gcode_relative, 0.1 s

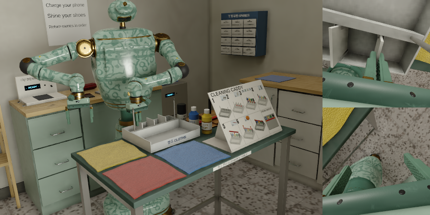R 273 -333 114, 16 -4 -99, -29 -96 0, 110. L 359 -40 76, 1 1 -100, 27 -96 0, 4. Base. Camera 1879 -486 610, -90 35 -27, 37 93 -5

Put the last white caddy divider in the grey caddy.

T2 G91 G1 X0.0 Y0.0 Z-2.5 A0.0 B0.0 C0.0 S0.1
